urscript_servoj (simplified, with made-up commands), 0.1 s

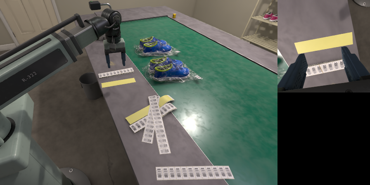R joints -20 104 15 64 0 -104 -62, 580 188 922, 0 0 -100, -99 15 0, 66. Camera 409 -478 1339, 30 68 -67, 91 -40 1
servoj([-0.3413, 1.8147, 0.015, 0.064, -0.0008, -1.8165, -1.0828])
rq_move(76)

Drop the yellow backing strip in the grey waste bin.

servoj([-0.3446, 1.7951, 0.015, 0.064, 0.0008, -1.7976, -1.0770])
